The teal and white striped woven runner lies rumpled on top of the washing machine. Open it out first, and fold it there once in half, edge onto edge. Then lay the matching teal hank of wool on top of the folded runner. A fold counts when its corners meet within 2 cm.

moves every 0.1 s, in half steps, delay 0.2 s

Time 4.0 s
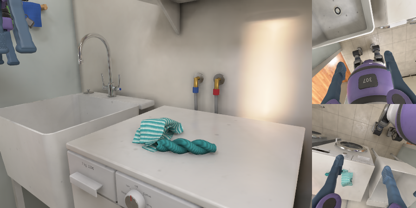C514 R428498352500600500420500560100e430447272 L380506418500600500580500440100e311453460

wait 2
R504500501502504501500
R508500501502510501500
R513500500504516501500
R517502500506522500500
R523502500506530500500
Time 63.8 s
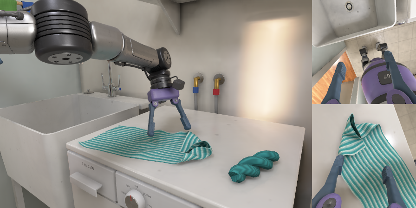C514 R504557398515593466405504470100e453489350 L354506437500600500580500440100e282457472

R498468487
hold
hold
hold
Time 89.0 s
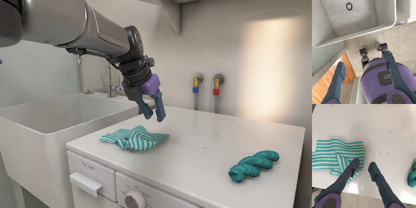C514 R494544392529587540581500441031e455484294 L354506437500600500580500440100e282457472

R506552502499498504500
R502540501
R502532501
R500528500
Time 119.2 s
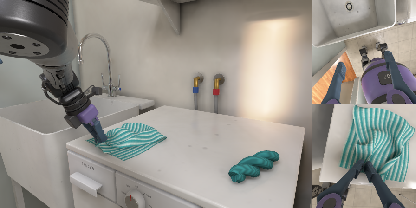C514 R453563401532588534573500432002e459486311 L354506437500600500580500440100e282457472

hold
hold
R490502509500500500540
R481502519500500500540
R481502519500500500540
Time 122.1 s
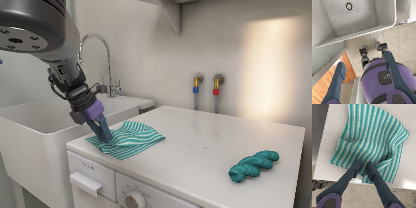C514 R456562400530591530577496436009e459484310 L354506437500600500580500440100e282457472

hold
hold
R519502483500500500540
R537502469500500500540
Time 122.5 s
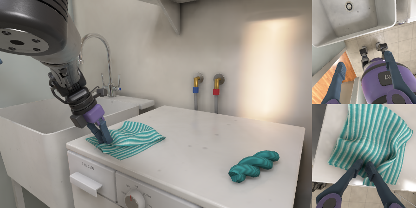C514 R456564400530591530577496436009e459485311 L354506437500600500580500440100e282457472

R539502467500500500540
R533506474500500500540
R521510482498500499540
R513510488498500499535
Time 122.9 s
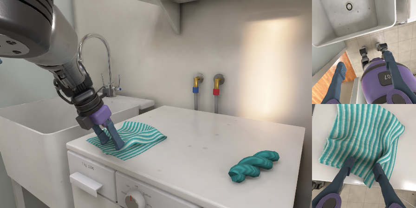C514 R462563394530590531577496436056e458485304 L354506437500600500580500440100e282456472

hold
R504502495
R512486490
R522466480
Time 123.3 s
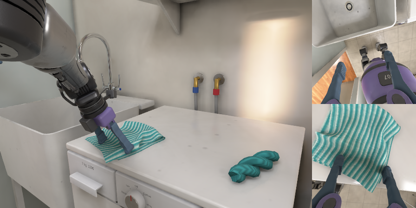C514 R465564393530590531577497436100e457486301 L354506437500600500580500440100e282457472

R527448478500502500500
R525440477
R508442490504504501500
R490450503507506505500
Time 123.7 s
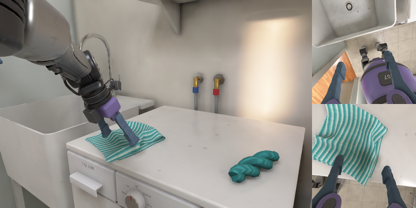C514 R470555388530590531576497436099e456485295 L354506437500600500580500440100e282457472

R490472505
R495492502
hold
hold
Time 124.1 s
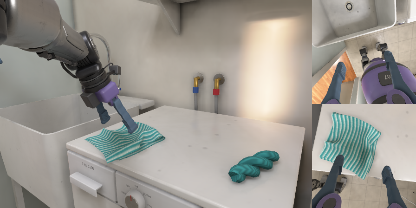C514 R469547388529590533575500434099e454484291 L354506437500600500580500440100e283456472

R511502504500516500460
R523502508500530500460e508488526
R526502511500534500460e509484535
R526500509500536500460
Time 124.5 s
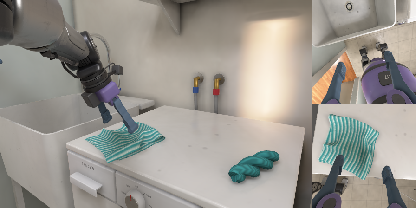C514 R470547389531590530569500428098e455484292 L354506437500600500580500440100e282456472

R524500509500536500464
R524502509500536500500
R524504509500534500500
R522502510499534502500
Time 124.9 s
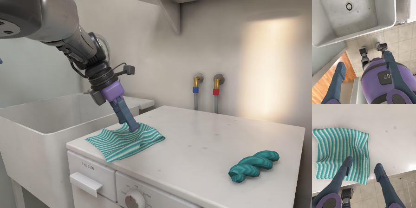C514 R476547391538590521547500412052e457481300 L354506437500600500580500440100e282457472

R522500510499534502500
R523502508500534500500
R523504508500536500500
R523502508500536500500
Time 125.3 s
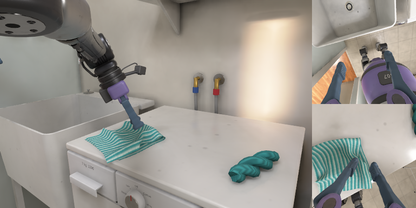C514 R481548393541591510522500402031e458480308 L354506437500600500580500440100e282457472

R522504510500534500500e501492545
R519508511500534500500
R516512510500534500500
R514514509500534500500
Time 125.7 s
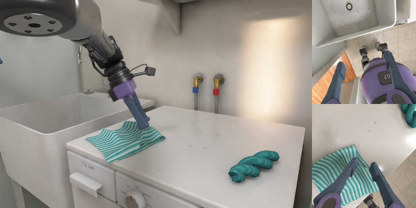C514 R486549395542591499498500400031e459479317 L354506437500600500580500440100e282457472

R516514510501536498500
R515514512501536498500
R513514511500534500500
R514516509500532500500
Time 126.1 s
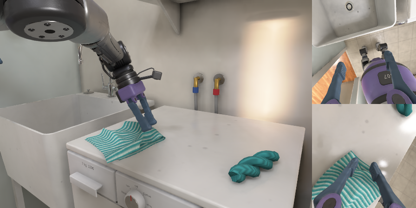C514 R490552397540590487467501406031e458480327 L354506437500600500580500440100e282457472

R510518508503526499500
R506522506503518499500
R505524504500510500500
R502524501
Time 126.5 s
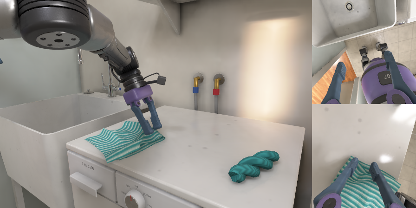C514 R492556399537591479447502415031e457483335 L354506437500600500580500440100e282457472

R500524500
R500524500
R500524500
R500522500
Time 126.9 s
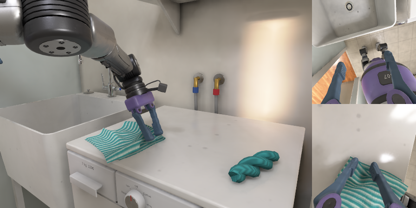C514 R493561400536591477444501417031e457486337 L354506437500600500580500440100e282457472

R500514500
hold
hold
R507510511499500502535
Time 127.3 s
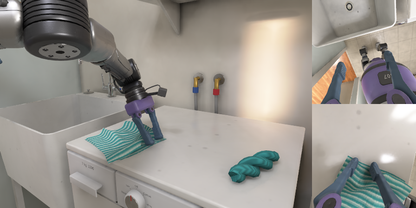C514 R493564400536590478445502417031e457487338 L354506437500600500580500440100e282457472

R512510519
R511510517
R507510509
R505510504
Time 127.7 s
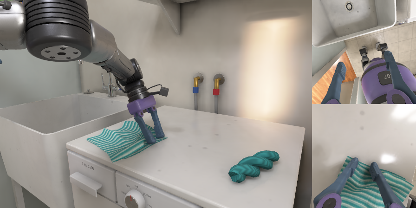C514 R494564402536591478444502417035e456488340 L354506437500600500580500440100e282457472

hold
hold
hold
R503486499501500498490
R502462501501500498490e501474492
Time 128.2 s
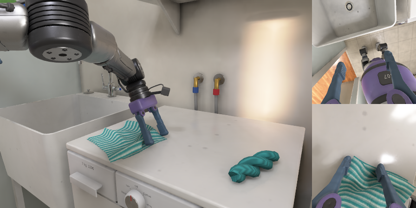C514 R495564403535591477445501417066e456488342 L354506437500600500580500440100e282457472

R498446512503506499484
R492448527500510500500
R491458543499516502500
R489470549497518501500
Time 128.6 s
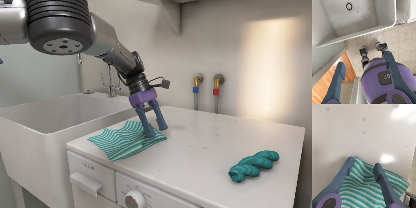C514 R495557404536591477443502418050e456484342 L354506437500600500580500440100e282457472

R489478543497516501500
R492484533500514500500
R496492518
hold
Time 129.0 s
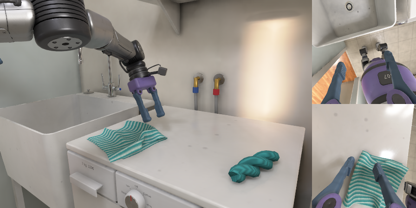C514 R493550413532591472435500424050e451483354 L354506437500600500580500440100e283457472

R500500500
hold
R497502501
R485520505500504500500
R473538510500508500500
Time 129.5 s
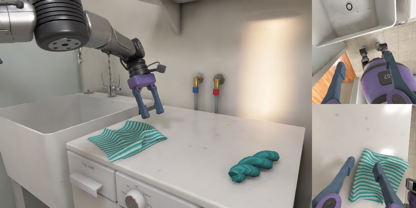C514 R492548416531591471431500428050e449484357 L354506437500600500580500440100e282457472

R473542510500506500500
R481536506500504500500
R489532502
R497530501500502500500
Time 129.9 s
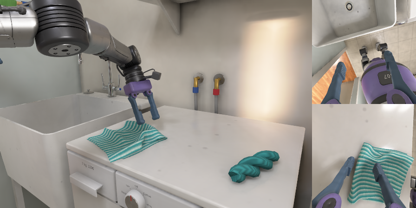C514 R487555418530591470428500430050e449487359 L354506437500600500580500440100e282457472

R500528500
R500524500
R500514500
hold
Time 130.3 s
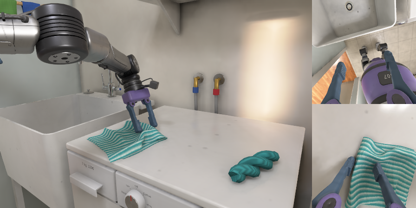C514 R486562418529591469427500431050e448490361 L354506437500600500580500440100e282457472

hold
R510500508500500500460
R518500515500500500460
R517502519500500500460
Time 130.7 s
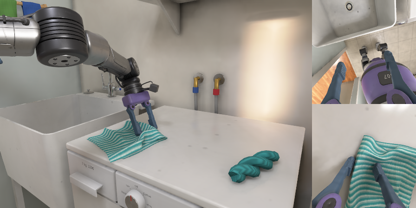C514 R486563418529591469427500431050e447491361 L354506437500600500580500440100e282457472

R515500516500500500474
hold
hold
R502500501
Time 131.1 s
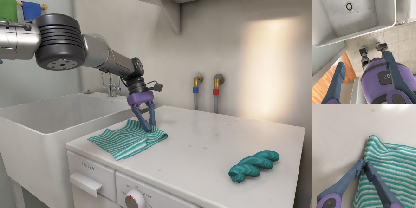C514 R489564421529591469427500432002e444494367 L354506437500600500580500440100e282457472

hold
hold
hold
R505496504500496500528
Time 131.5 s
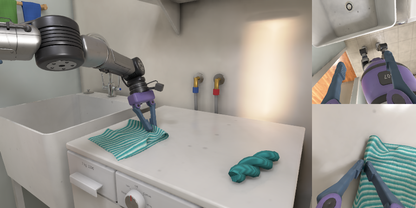C514 R490563422529591469427500432002e443494367 L354506437500600500580500440100e282457472

R511492510501492498500
R514488514501490498500
R516488514501488498500
R517490517503484499500
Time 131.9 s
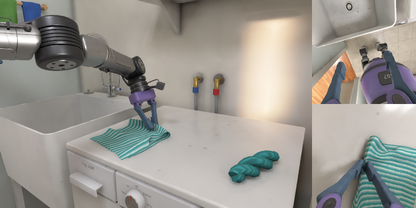C514 R492562423531591471430501429008e443494368 L354506437500600500580500440100e282457472

R519494519503482497500
R520500520501482496500
R520508520501482496500
R517512517503484497500
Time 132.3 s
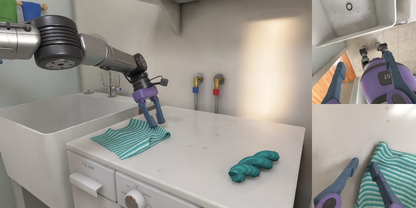C514 R495560427535590475438503422030e442494370 L354506437500600500580500440100e282457472

R514512514503486499500
R511508510501492498500
R506500508
R503472503
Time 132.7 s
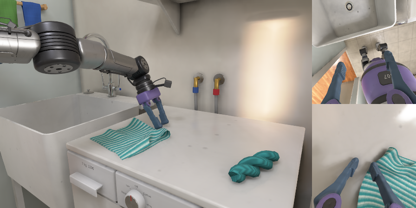C514 R499563431539590481449505414030e439496372 L354506437500600500580500440100e282457472

R503444497500498500500
R509436480500490500500
R514444460499480502500
R519454441497474503500
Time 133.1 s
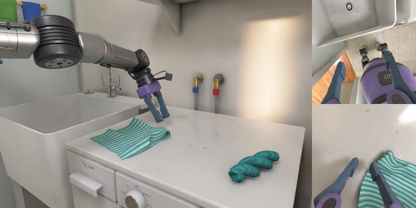C514 R500555431540590482451505413030e440493372 L354506437500600500580500440100e282457472

R522462432497470503500
R523466430497466503500
R520468431497468503500
R518474443497474503500
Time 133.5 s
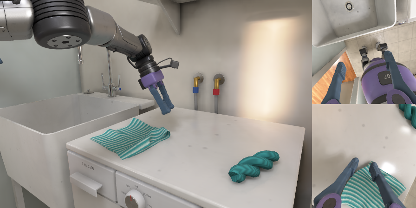C514 R505545417542590489470503405030e452483352 L354506437500600500580500440100e282457472

R515480459497480503500
R507490479497490501500e504488478
hold
R500500500
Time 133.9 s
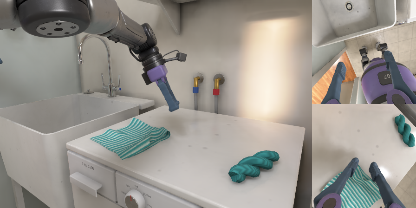C514 R508540406542591495488501401030e457479335 L354506437500600500580500440100e282457472

hold
R498502499500502500520
R491510501500514500500
R486518503500530500500
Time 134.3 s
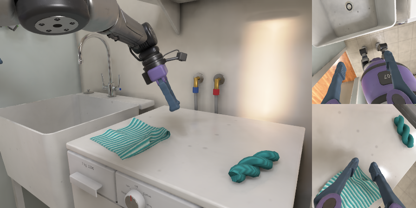C514 R508540406542591495488500401030e457478334 L354506437500600500580500440100e283457472

R483522505500536500500
R482524504500536500500
R482524504500536500500
R481522506500536500500
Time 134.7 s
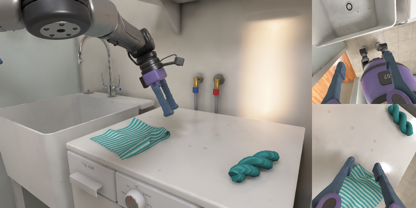C514 R505543407540591486467500406050e456479339 L354506437500600500580500440100e282457472

R481522506500536500500
R482522504500536500500
R482522504499536502500
R483522505499532502500
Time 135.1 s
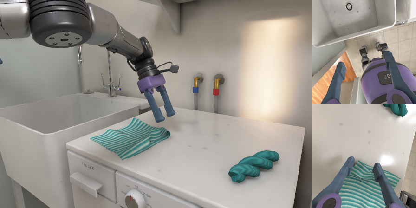C514 R502548408536591477445500417050e454482347 L354506437500600500580500440100e282457472

R490514505500520500500
R496504501
hold
hold
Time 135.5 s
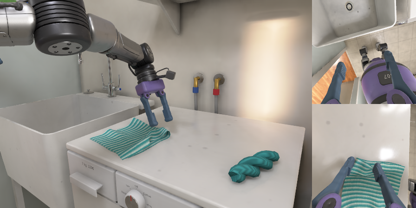C514 R498552409529591469427500432050e452485353 L354506437500600500580500440100e282457472

R508518503500504500504
R511536504500510500500
R508540503500508500500
R504534501
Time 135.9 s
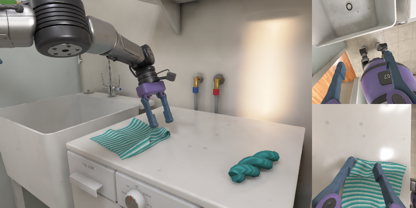C514 R499554409528591469426500433050e451486354 L354506437500600500580500440100e282457472

R500528500
R500526500
R500516500
hold
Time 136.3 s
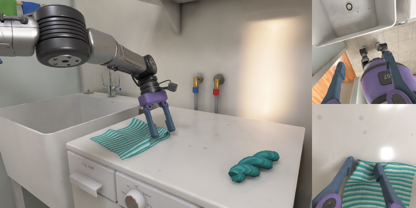C514 R500562409527591468424500435054e450491357 L354506437500600500580500440100e282457472

hold
hold
R508502507500500500460
R516502514500500500460
R518502515500500500460
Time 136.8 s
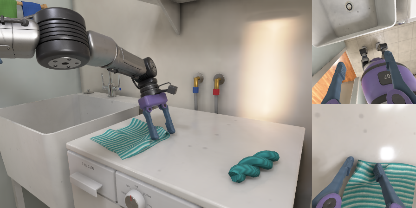C514 R500563409527591468424500435054e450492358 L354506437500600500580500440100e282457472

R515502512500500500490
R508500507501500498494
R501498503501500498494
R500500500500500500477
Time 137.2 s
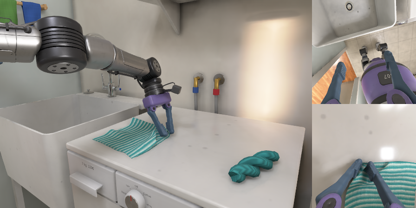C514 R503564412527591468424500435012e445495364 L354506437500600500580500440100e282457472

hold
hold
hold
hold
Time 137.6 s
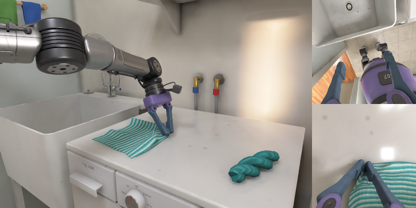C514 R503564412527591468424500436002e445496365 L354506437500600500580500440100e282457472

hold
R505494504501494498528
R509490510501488498500
R512486513501484498500
R514486515503480497500
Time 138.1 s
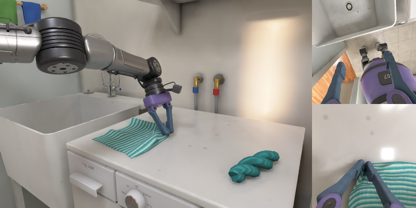C514 R504563412528591469425501434002e445495364 L354506437500600500580500440100e282457472

R517488517504478495500
R519494518503478497500
R520504520503480497500
R519512519501480496500
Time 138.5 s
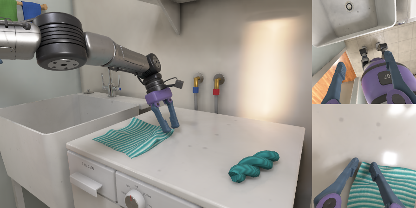C514 R507560416535590475435503424030e446493363 L354506437500600500580500440100e282457472

R515514518501484496500
R512508513503490497500
R508480507
R502450501500498500500
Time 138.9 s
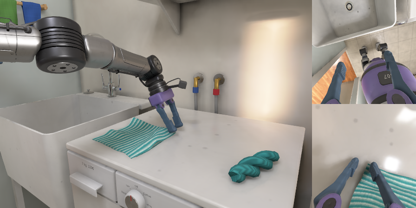C514 R511562420540590481447506415030e445495365 L354506437500600500580500440100e282457472

R488440485
R475450463499504502500
R462470446497506503500
R453488434496508505500e532460422
